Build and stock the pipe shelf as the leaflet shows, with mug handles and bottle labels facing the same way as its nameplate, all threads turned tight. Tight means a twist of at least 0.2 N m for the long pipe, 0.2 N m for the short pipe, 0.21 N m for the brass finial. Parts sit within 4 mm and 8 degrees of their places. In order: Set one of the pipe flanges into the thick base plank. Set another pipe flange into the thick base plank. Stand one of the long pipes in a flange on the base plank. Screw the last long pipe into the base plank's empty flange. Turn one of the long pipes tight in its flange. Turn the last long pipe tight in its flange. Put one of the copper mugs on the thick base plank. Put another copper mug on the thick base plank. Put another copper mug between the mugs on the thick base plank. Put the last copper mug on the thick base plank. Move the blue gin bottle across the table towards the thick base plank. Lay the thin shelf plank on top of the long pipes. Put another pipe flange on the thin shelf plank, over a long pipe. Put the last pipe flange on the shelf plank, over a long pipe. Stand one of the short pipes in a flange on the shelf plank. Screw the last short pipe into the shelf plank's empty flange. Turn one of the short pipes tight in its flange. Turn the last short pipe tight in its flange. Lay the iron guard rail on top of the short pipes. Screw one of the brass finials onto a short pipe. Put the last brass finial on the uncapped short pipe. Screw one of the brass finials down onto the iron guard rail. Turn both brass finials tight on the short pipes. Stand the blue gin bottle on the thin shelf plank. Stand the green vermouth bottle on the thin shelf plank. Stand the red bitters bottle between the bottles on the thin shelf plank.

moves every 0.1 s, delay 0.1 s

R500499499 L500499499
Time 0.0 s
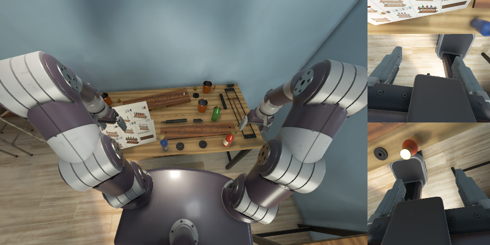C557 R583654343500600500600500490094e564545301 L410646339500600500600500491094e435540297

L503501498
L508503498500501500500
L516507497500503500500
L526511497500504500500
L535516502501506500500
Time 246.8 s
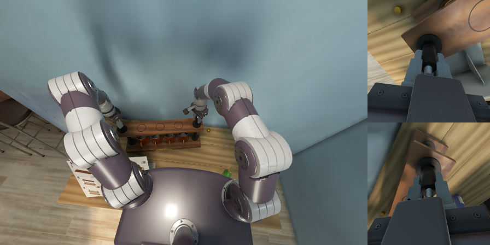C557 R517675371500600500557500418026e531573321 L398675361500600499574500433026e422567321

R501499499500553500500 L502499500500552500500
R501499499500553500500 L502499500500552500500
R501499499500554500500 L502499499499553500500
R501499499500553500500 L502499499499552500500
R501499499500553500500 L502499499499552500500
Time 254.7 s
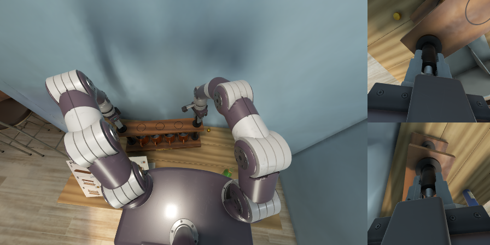C557 R517675371500600500540500408026e531572320 L398675361501600500564499423026e421565321

R501499499500556500500 L502498500500556501500
R501499499500557500500 L502498500500557501500
R501499499500557500500 L502498500500557501500
R501499499500556500500e500503498 L502498499500556501500e501499501
R501499499500555500500 L502498499500555501500
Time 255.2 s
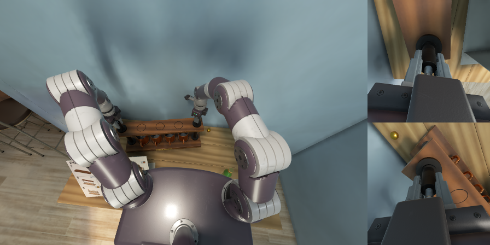C557 R517675371500600500442500418026e531572321 L398675361501600499467500406026e422566322

R501499499500538500500 L502498499500538501500
hold
R501499499500503500500 L502498499500503501500
hold
L501499499500500500500
hold
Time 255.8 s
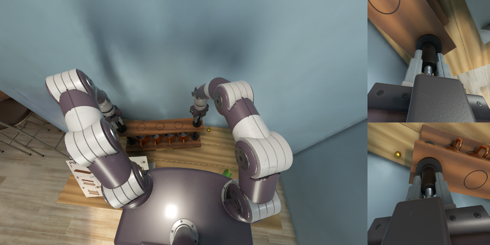C557 R517674371500600500413500451026e531572320 L398675361500600499430500429026e422565322

hold
hold
R501499499500500500510 L501499499500500500510
hold
hold
hold
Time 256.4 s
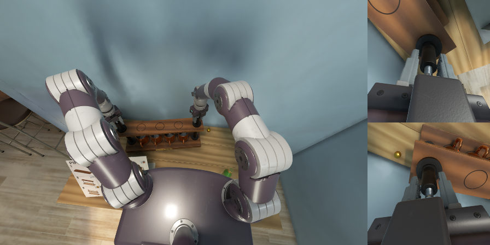C557 R516674371500600500413500451036e531572320 L398675361500600499430500429036e421565322

hold
R501499498500486500500 L501498498500485501500
R501499499500464500500 L502498499500463501500
R501499499500449501500 L502498499500449501500
R501499499500444501500 L501499499500444500500
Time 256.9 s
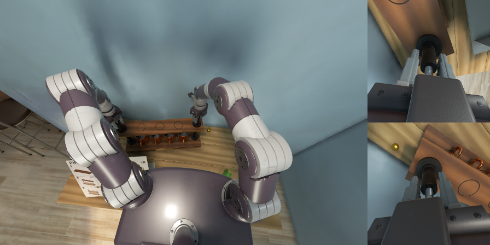C557 R516674371500600500434500425036e531572320 L398675361500600499458499409036e422565322

R501500498500443500500 L501499499500443500500
R501499498500443500500 L501499499500444501500
R501499499500443500500 L501499499500444501500
R501499499500444501500 L501498498500444500500
R501500499500444501500 L501498498500444500500
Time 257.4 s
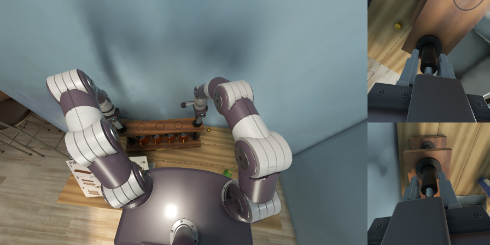C557 R517674371500600500531500405036e531572320 L398675361500600499556499417036e422565322

R501499499500444500500 L501499499500444501500
R501499498500443500500 L501499499500443501500
R501499498500443500500 L501499499500443500500
R501499499500445500500 L501499499500444500500
R501499499500444500500 L501499499500444500500
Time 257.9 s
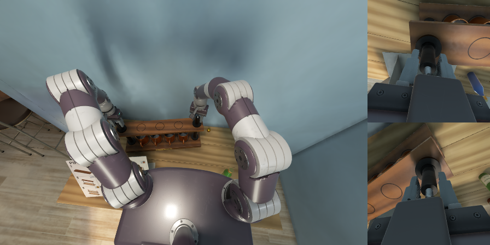C557 R516674371500600500597500477036e531572320 L398675361501600499600499504036e421565322

R501499499500443500500 L501498499500443501500
R501499499500443500500 L501498499500443501500
R501500499500444500500 L501499499501444500500
R501500498500444500500 L501499498501444500500
R501499498500443500500 L501499498500443500500
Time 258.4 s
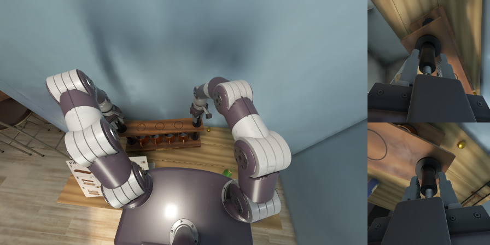C557 R516674371500600500570500571036e530572320 L398675361501600499548500588036e421565322

R501499499500444500500 L501499499500444501500
R501499499500444500500 L501499499500444501500
R501499499500444500500 L501498499500444500500
R501499499500443500500 L501498499501443500500
R501499499500444500500 L501499499501444501500
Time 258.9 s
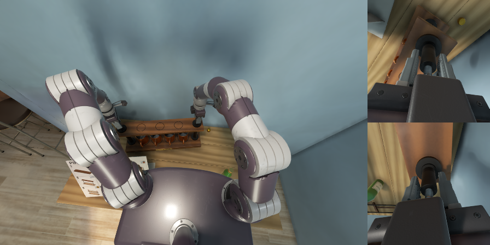C557 R516674371501600500475500597036e530571320 L398675361501600499449501586036e421565322

R501499499500444501500 L501499499500444501500
R501499499500444501500 L501499499500444500500
R501499499501444500500e501503498 L501499499500443500500e499500501
R501499499501443500500 L501499499500443501500
R501499498500458500500 L501499499500458501500
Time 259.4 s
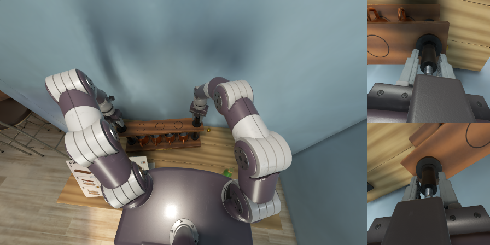C557 R516674371500600501404500529036e530571320 L398674361501600499400501500036e421565322

R501499499500480500500 L501498499500481500500
L501498499500495500500
R501499499500500501477 L501499499500500500477
hold
hold
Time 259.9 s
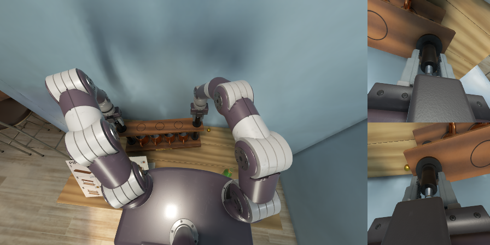C557 R517674371500600500400500501026e531572320 L398674361500600499404500473026e421565322

hold
hold
R501499498500514500500 L502499498500514500500
R501499498500537500500 L502499499500536500500
R501499498500552500500 L502499499500552500500
R501499498500555500500 L501499498501556500500
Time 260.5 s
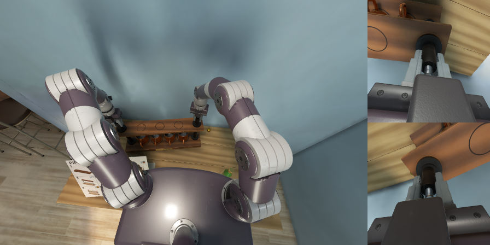C557 R517674371500600500406500535026e531571320 L398674361500600499400500507026e422565322

R500499499500556500500 L501499498500557500500
R500499499500557500500 L501499499500557499500
R500499499500556500500 L501499499500556499500
R500499499500557500500 L501499499500557499500
R500499499500556500500 L501499499500556499500
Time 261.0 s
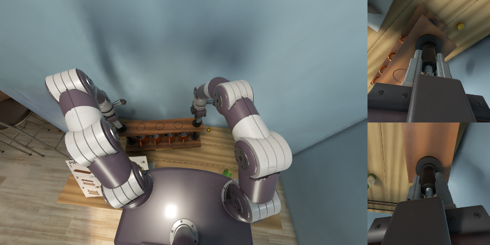C557 R516674371500600500481500598026e530571320 L398674361500600500455500589026e421565322

R500499499500556500500 L501499499500556499500
R500499499500556500500 L501499499499557499500
R500499499500557500500 L501499499499557499500
R500499499500556500500 L501499499499556499500
R500499499500556500500 L501499500499556499500
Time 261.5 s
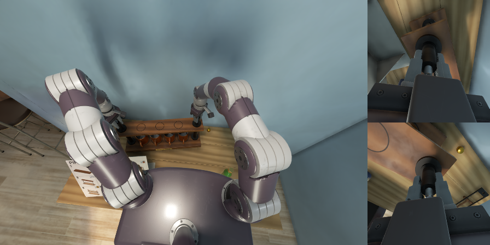C557 R516674371500600500574500567026e530571320 L398675361500600500553500585026e421565322

R500499499500556500500 L501499500499556500500
R500499500500556500500 L501499500499556500500
R500499500500556500500 L501499500499556500500
R500499500500557500500 L501499500499557500500
R501499500500557500500 L501499500500557500500
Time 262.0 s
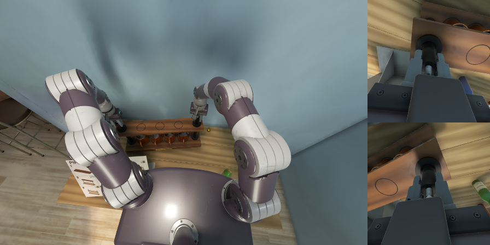C557 R516674371500600500596500472026e530572321 L398675361500600499600500499026e421565322

R501499500500557500500 L501499500500557500500
R501499499500556500500 L502499500500556500500
R501499499500556500500 L502499500499556500500
R501499499500557500500 L502499500499557500500
R501499499500557500500 L502499500500557500500
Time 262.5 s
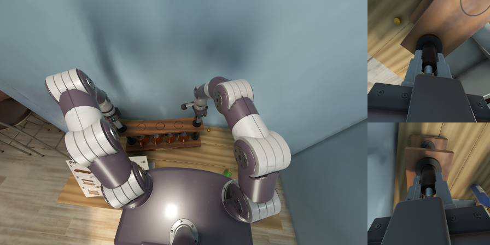C557 R517674371500600500525500403026e531571321 L398675361500600499550499414026e422565322

R501499499500556500500 L502498500500556499500
R501499499500557500500 L502498500499556499500
R501499499500556500500 L502498499499556500500
R501499499500557500500 L502498499499557500500
R501499499500542500500 L502498499499542500500
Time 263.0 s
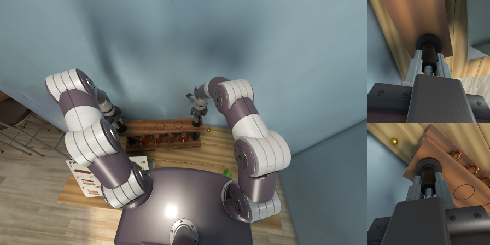C557 R517674371499600500430500429026e531571321 L398675361500600500452500412026e422565322

R501499499500520500500 L502498499499520500500
hold
hold
R501499499500500500510 L502498499499499500510
hold
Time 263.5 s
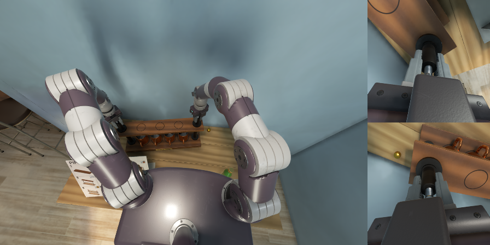C557 R517674371499600500413500451027e531571321 L398675361500600500429500429028e422565322

R501499498500499500500
R501499498500490500500 L501499498500487500500
R501499498500476500500 L501499498501467500500
R501499499500466500500 L501499498501453500500
R501499499500463500500 L501499499500448500500
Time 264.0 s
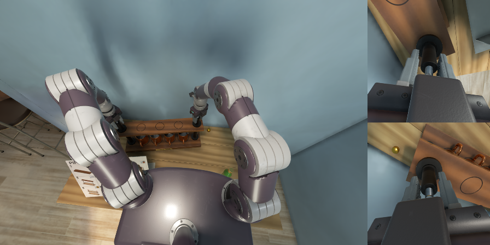C557 R516674371500600500426500433036e531571321 L398675361500600500454500411036e422565322

R501499499500463500500e501504498 L501499499500447500500e500501502
R501500499500463500500 L501499499500448500500
R501499499500463501500 L501499499500449500500
R501499498500464501500 L501498499500449500500
R501499498500464500500 L501499499501448500500
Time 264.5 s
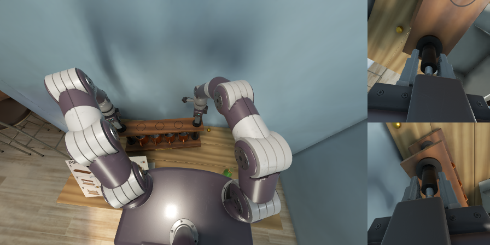C557 R516674371499600500485500401036e531571320 L398674361500600500546500411036e421564322

R501499499501463500500 L501499499501448500500
R501499499500463500500 L501499498500448500500
R501499499500463500500 L501498498500449500500
R501499499500463500500 L501499499501448500500
R501499498500464500500 L501499499501448500500
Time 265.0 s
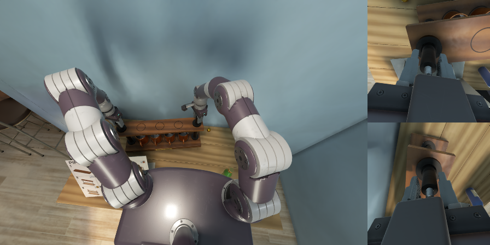C557 R516674371500600500550500413036e531571320 L398674361500600500599500486036e421564322

R501500498500463500500 L501499499500448500500
R501499499500463500500 L501498499500448500500
R501499499500463500500 L501499499501448500500
R501499499500463500500 L501499499501448500500
R501500498500472500500 L501499498501461500500
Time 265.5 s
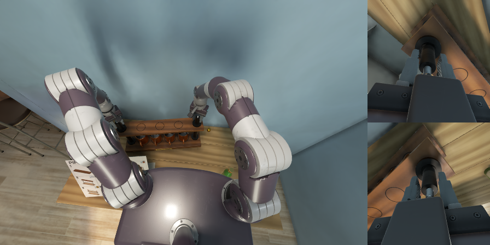C557 R516674371500600500593500464036e531571320 L398674361499600500569500572036e422564322

R501499499500487500500 L501498499500482500500
R501499499
R501499499500500500477 L501499499500500500477
hold
hold
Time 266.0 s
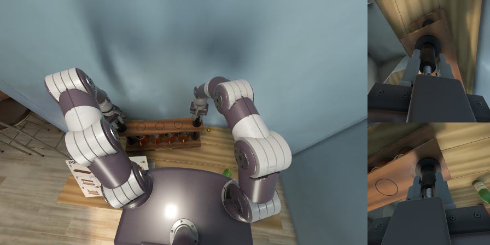C557 R516674371500600500598500482026e531571320 L398674361499600500548501588026e422564322

hold
hold
R500500499500508501500 L501499500500513500500
R500500499500520501500 L501499500500532500500
R500500499500528501500 L501499500500546500500
R500500499500530500500 L501499500500550500500
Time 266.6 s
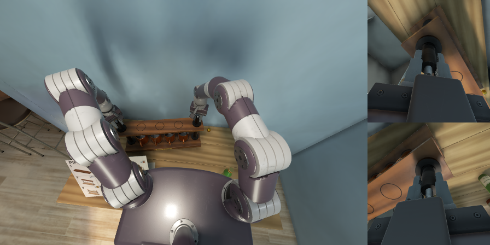C557 R516674371500600500593500464026e531571321 L398674361499600500572500570026e421564322

R500500499500530500500 L501499500500551500500
R500500499500530500500 L501499500500551500500
R500500499500530500500 L501499500499550500500
R500500499500529500500 L501499500499550500500
R500500499500523500500 L501499500499550500500
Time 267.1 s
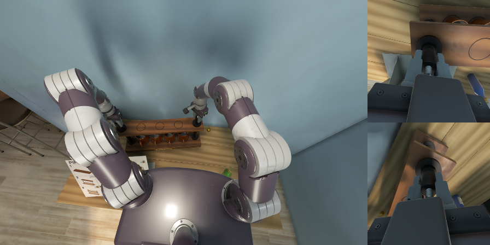C557 R516674371500600500561500421026e530571321 L398674361500600501599500486026e421564322

R500500499500516500500 L501499500500550500500
R500500499500512500500 L501499500500541500500
R500500499500511500500 L501499500500528501500
R500500499500511500500 L501499500500517501500
R500500499500511500500 L501499500500514501500
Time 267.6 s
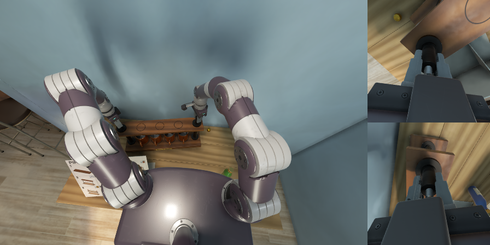C557 R516674371500600500538500408026e531571321 L398674361501600500567500426026e421565322

R500500499500511500500 L501499500500514501500
R500500499500511500500 L501499500500515501500
R500500499500511500500 L501499500500514501500
R500500499500511500500 L501499500500514500500
R500500499500508500500 L501499500500511500500
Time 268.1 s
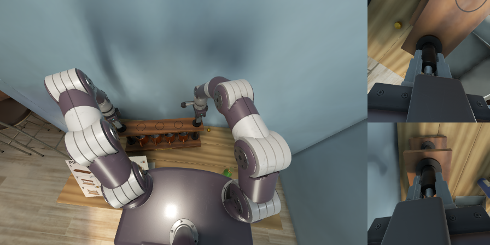C557 R516674371500600500520500402026e530571321 L398674361500600500548500413026e421565322

L501499499500507500500
R500500499500502500500
hold
R501499499500500500500
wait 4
R501499499500500500512 L501499499500501500512
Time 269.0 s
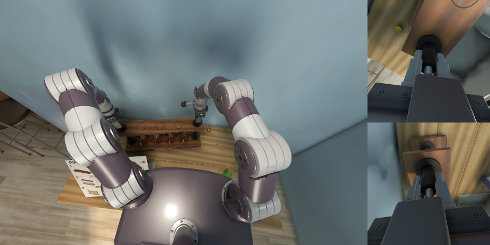C557 R517674371500600500516500401026e531571320 L398674361500600500542500409026e421565322

hold
hold
L501498499
R501497498 L501496499
R500492498500501500500 L501491499
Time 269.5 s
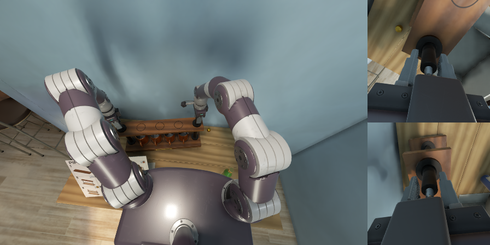C557 R517674371500600500516500401038e531571320 L398674361501600500541499409038e421564322

R500483499 L501482499
R501471499 L501470499
R501462499 L501462498
R501459498 L502459498
R501464499500500500540 L501464498500500500540
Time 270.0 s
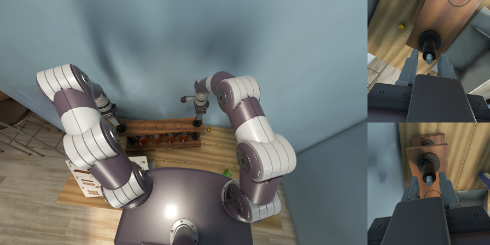C557 R516663371500600500515500401038e532565316 L398663361500600500541500409038e424558317

R501474499500500500540 L501474499500500500540
R501485499500500500540 L501485499500500500539
R501494499500500500521
hold
R501500499
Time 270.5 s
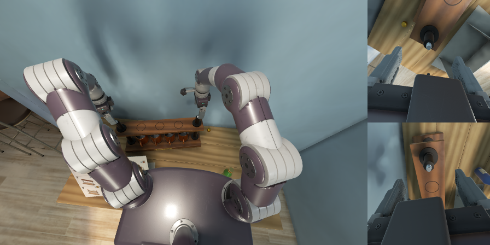C557 R516651371500600501515501401094e532559313 L398652361500600500541500409094e426552313

L501498499
hold
hold
hold
B500499498
B499498493
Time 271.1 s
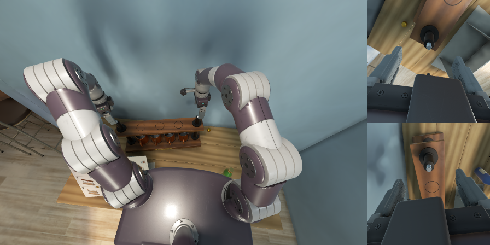C557 R516652371500600500515500401094e532559313 L398652361500600500541500409094e426553313

B499495484
B498492474
B497489465
B496487457
B496484449
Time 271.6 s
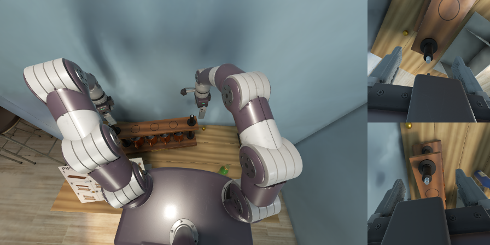C557 R517652371500600500515500401094e533559313 L399652361500600500541500409094e427552313

B495482442
B494480435
B493478429
B493477425
B493476421
